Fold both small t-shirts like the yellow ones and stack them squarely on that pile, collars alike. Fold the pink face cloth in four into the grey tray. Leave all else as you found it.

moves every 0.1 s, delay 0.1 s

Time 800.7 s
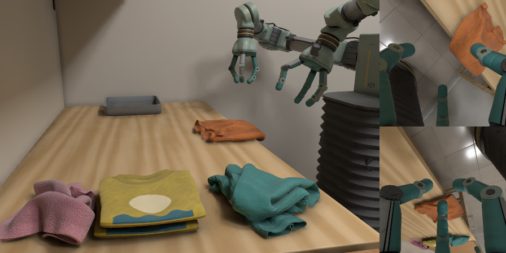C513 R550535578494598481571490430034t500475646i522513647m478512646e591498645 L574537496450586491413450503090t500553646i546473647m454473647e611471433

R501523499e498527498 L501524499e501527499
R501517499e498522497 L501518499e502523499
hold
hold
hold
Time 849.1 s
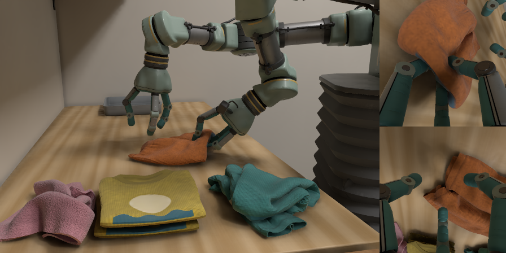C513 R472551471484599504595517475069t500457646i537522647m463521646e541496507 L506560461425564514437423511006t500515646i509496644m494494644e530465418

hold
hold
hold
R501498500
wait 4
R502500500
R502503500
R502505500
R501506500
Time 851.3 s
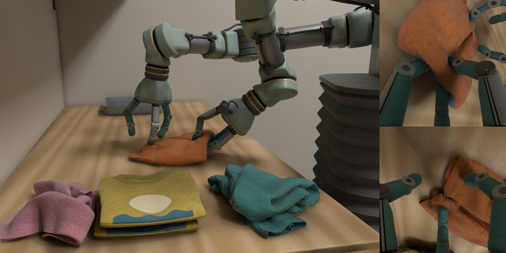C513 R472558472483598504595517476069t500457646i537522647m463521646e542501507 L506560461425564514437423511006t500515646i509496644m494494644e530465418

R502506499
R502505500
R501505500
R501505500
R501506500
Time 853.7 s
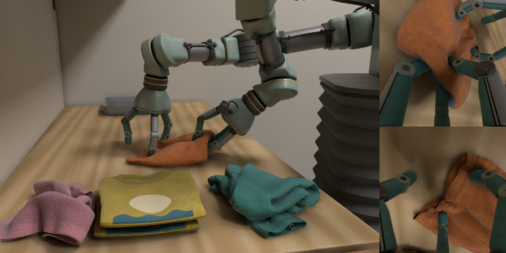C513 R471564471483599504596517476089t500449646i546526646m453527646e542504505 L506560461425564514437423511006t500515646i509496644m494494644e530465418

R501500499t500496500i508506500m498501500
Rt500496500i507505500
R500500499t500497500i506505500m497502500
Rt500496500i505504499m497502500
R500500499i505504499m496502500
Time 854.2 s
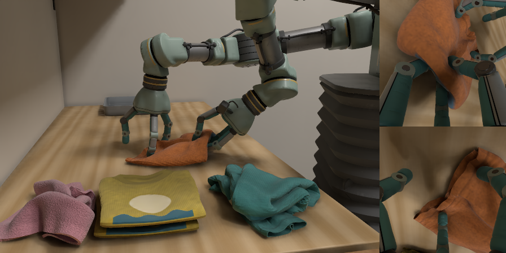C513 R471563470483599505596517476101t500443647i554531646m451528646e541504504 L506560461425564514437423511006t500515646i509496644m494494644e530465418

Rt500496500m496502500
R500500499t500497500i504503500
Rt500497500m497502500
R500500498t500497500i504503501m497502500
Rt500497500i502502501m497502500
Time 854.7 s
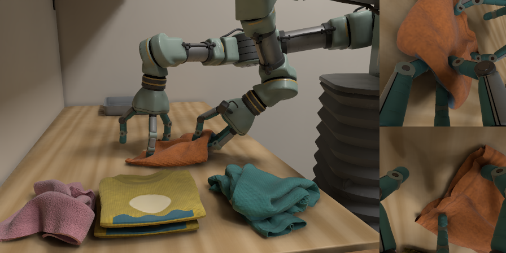C513 R470563470483599504596517476111t500438647i558534646m447530647e541504503 L506560461425564514437423511006t500515646i509496644m494494644e530465418

R501500498t500496500i503502500m496502500
R501500499t500496500m496502500
R501500499t500496500i503503500m496502500
R500500499t500497500i503503500m497502500
Rt500496500i504504500m495503500
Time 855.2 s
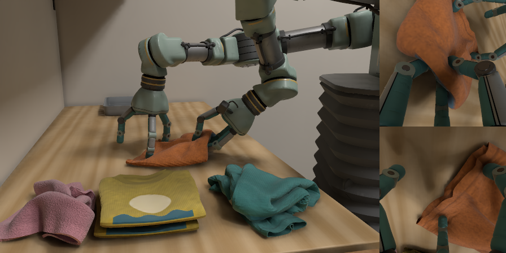C513 R470563469483599505596517476121t500432647i562535646m442533647e541504501 L506560461425564514437423511006t500515646i509496644m494494644e530465418

R500500499m497502500
Ri502502500
Rm499501500
R502500500
Ri499500500
Rm499500499
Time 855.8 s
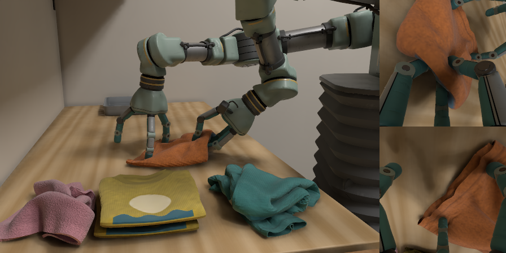C513 R469563469483599505596517476129t500429647i564538646m439536647e541504501 L506560461425564514437423511006t500515646i509496644m494494644e530465418

Ri499499500
Ri498499501m500499500
hold
Ri498499501
Ri497498501
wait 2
Ri496498501
Rt500499500i498499501m498501500
R501500499499500501500
R501499499t500497500i500500501m497502500
Ri501500501
Rt500496500i502501501m497502500
R501499500i502501500
R501499500i502501500
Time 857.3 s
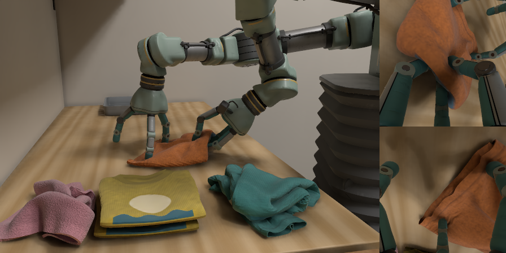C513 R469563469483598504596517476135t500424647i565537647m434538647e541504501 L506560461425564514437423511006t500515646i509496644m494494644e530465418

Ri502501500
Ri503501500
hold
Ri502501499
Ri501501499
hold
R502498500
R502491500
R501482500
R501473500i500501500
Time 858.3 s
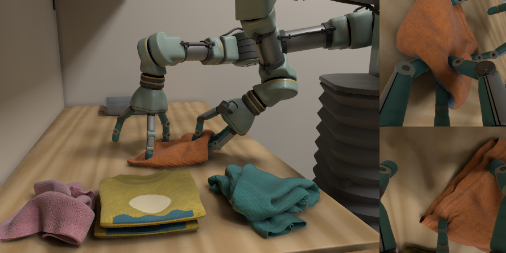C513 R469562469483598504595517476138t500423647i567539647m433538647e541503501 L506560461425564514437423511006t500515646i509496644m494494644e530465418

R501469500i499500500
R502469500499501500500
R502471500499502500500t500504500i496498500m504498500
R502473502497505499500t500502501i498499501m503499501
R503475505496508499500t500507501i492495502m508495502
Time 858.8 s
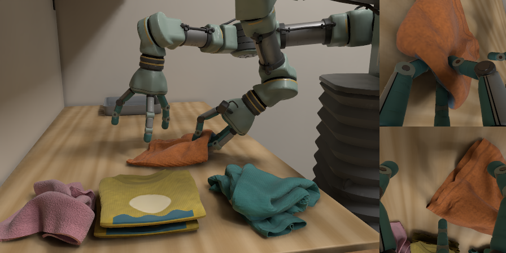C513 R469550469483598503595517474134t500425647i565538647m435537647e540497503 L506560461425564514437423511006t500515646i509496644m494494644e530465418

R504476511494511498500t500503500i496498500m504498500
R505476516493512497500t500506499i494496499m506497499
R507477524492513497500t500508499i493496499m506496499
R508477530492513497500t500508499i492495499m508495499
R510480537492513497500t500508500i492495500m508495500e508489534
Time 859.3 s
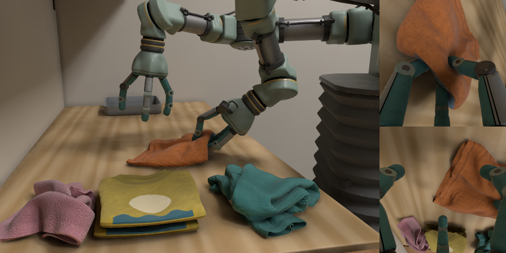C513 R471540476486599496589511456111t500436646i555532647m445531647e542491511 L506560461425564514437423511006t500515646i509496644m494494644e530465418

R511481541492513497500t500507500i494497500
R512484545492513497500t500507500i496498500m504498500
R513486546493512497500t500507500i496498500m504498500
R513489546493511498500t500507500i496497500m504498500
R513491545494510498500t500507500i493496500m507496500
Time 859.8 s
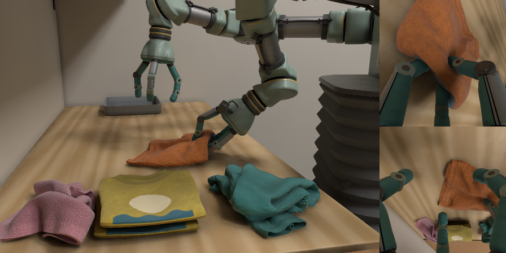C513 R475534493488599487581502441094t500446646i548528647m452528647e546488525 L506560461425564514437423511006t500515646i509496644m494494644e530465418

R512493543495509498500t500507500i496497500m504498500
R511495541495508498500t500506500i496498500m504498500
R511497538496508498500i496498500m504498500
R510498535496507498500t500504500i496498500m504497500
R507498524i496498500m504497500
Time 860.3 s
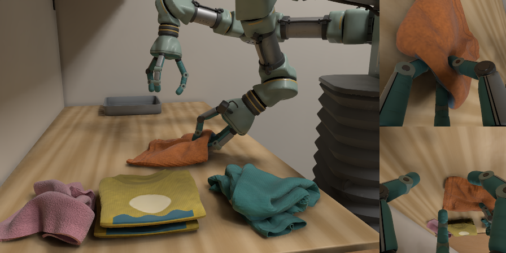C513 R480532511489598481573495431078t500455646i541524647m459524647e553489538 L506560461425564514437423511006t500515646i509496644m494494644e530465418

Ri497498500
R502498502t500508499i490494498m510495498
Rt500502500i497498500m503498500
Rt500499500i501500500m500501500
Ri503502501
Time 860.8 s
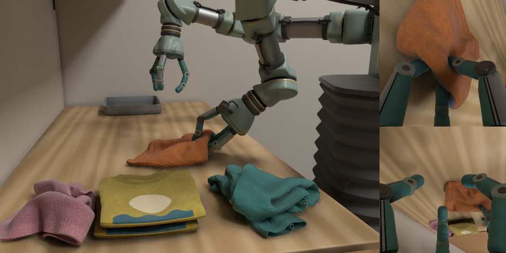C513 R481532515489597480571493430063t500460646i534520646m466520646e556489541 L506560461425564514437423511006t500515646i509496644m494494644e530465418

hold
Ri501501500m499500500 L500497500
R502497499m499500500 L498494500
L496492500
R502496499 L495491500500500499500
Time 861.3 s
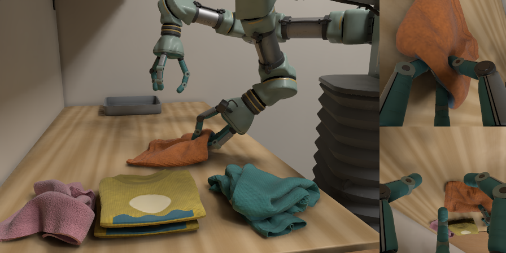C513 R481532515489597480571493430069t500458646i537522647m463521646e556489541 L505559461425564514437423512006t500515646i509496644m494494644e530464418

R502496499 L496492500
R503496499 L496491500
R503496499 L496491500500500499500
R503496500 L495491500
R503496500 L495490500499500499500
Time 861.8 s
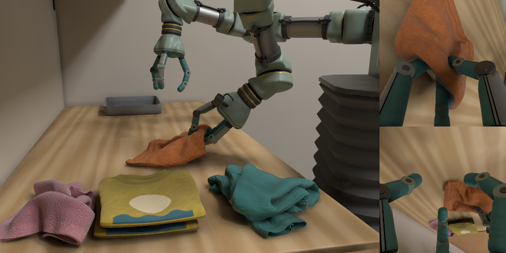C513 R482531515489597480571494430070t500458646i537522646m463522646e556488542 L503556461426566513435424512006t500515646i509496644m494494644e530462415

R503496499 L495490500
R504496499 L495490500
R504496499 L495490501500500499500
R504496499 L495490500
R504496499 L495489500500500499500e500493495
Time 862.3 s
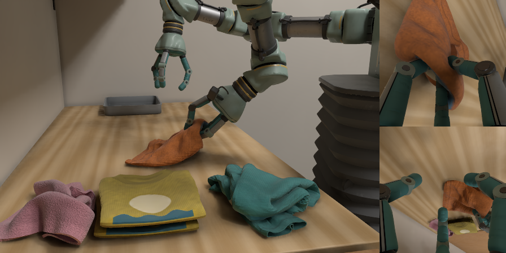C513 R483530516489597480571493430070t500458646i537522646m463522646e557488543 L501553462427567513434425512006t500515646i509496644m494494644e530459413

R504496499 L495489500500500499500
R504496499 L494488500
R505497499 L494488500500500499500
R505498499 L494488500500500499500
R505497499 L494487500500500499500
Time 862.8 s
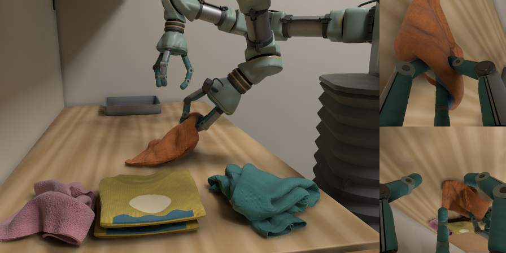C513 R484530516489597480571494430070t500458646i537522646m463522646e558487544 L498549462428568512433426512006t500515646i509496644m494494644e530456410

R505497499 L494487500500500499500
R506497498 L493486500500500499500
R506498498 L493486500500500498500
R506498498 L493485500500500498500
R507499498 L493484499499499497500
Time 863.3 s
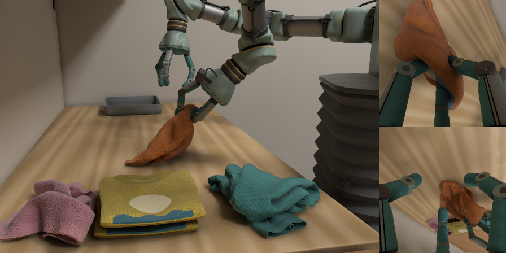C513 R486529516489597480571494430070t500458646i537522646m463522646e559487546 L495544463429569512432428512006t500515646i509496644m494494644e530453407

R508499498 L492483499499499497500
R509499498 L492481500499499497500e503490493
R510498498 L492481500500500497500e503490493
R511498497 L491480500500500497500e503491493
R512498496 L491480499500499497500
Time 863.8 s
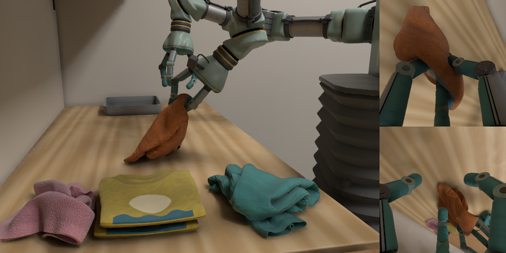C513 R489529515489597480571494430070t500458646i537522646m463522646e561487549 L491536463432573511428432513006t500515646i509496644m494494644e532447403

R512499496 L491480499500499497500
R512499496 L491480500500499497500
R512498496 L492480500500499497500
R512498495 L492482499499499496500
R511498495i499500500 L492483499500499496500
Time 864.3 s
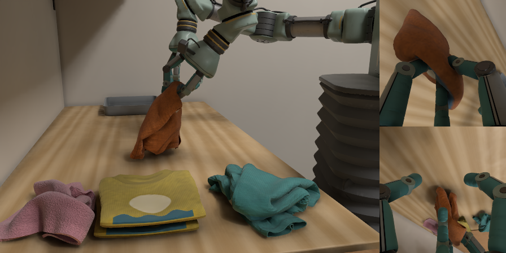C513 R494529514489597480571494430070t500458646i537522646m463522646e564488551 L487529464436576509425435512006t500515646i509496644m494494644e532445400

R510498494 L493486499500497496500
R510498494t500501500i499499500m501499500 L494488499500494497500
R510498494t500503500i496498500m504498500 L495490498500489498500
R510498493t500501500i500499500m501500500 L495490497501485498500
R509498492t500503500i496498500m504498500 L496491495501483498500
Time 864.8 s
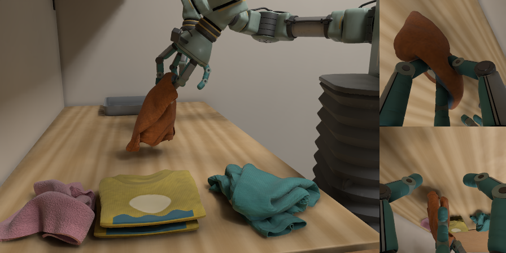C513 R498529512489597480571494430066t500459646i535521647m465521647e566488553 L484524463439579504421439505006t500515646i509496644m494494644e533443400

R509499491t500501500i499499500m501499500 L495491493501481497500
R508499489t500503499i496497499m504497499 L496492491501481498500
R508499489t500501500i499500500m500499500 L495492490501481498500
R507498491i500501500 L497493491501486498500
Rt500499501i501501501m499501501
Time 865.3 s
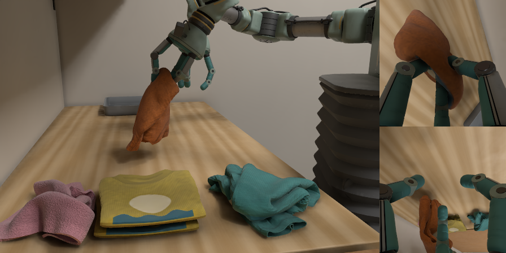C513 R501529508489597480571494430060t500461646i533519646m467519646e567488554 L482521460443581489421442483006t500515646i509496644m494494644e535443405

R503498497i501500500m499501500 L501497497500497500500
hold
L501499499
hold
hold
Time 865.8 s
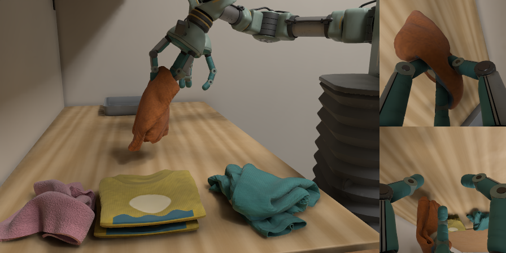C513 R501529507489597480571494430062t500461647i534519646m466519646e567487554 L482521460444581486421442479006t500515646i509496644m494494644e535443406

hold
R500498498
hold
hold
hold
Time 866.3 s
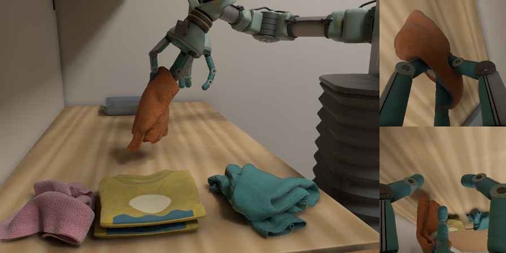C513 R501529507489597480571493430062t500461647i534519646m466520646e567487554 L482521460444581486421442479006t500515646i509496644m494494644e535443406

hold
R503499495t500501500 L499496495501494499500
R506499491t500504499i495497499m505497499 L498494490501487498500
R508499487t500502500i498499500m502499500 L497493487501482498500
R508498486t500505499i495497499m505497499 L497494485501481498500
